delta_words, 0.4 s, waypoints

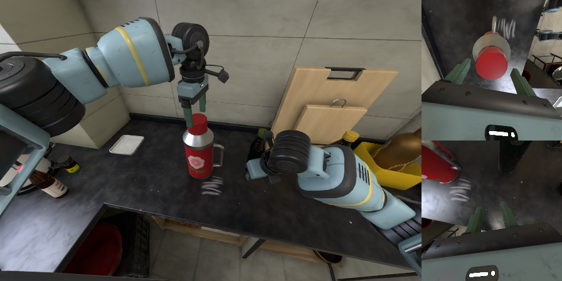R 153 416 270, -7 94 33, 98 0 22, 38. L -48 265 406, 1 100 0, -36 1 -93, 90. Base. Head 3 43. Camera 573, 0 68 73, 100 0 0

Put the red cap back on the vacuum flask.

R right 0 L left 16 up 40 near 39 tipaway 0 E499500
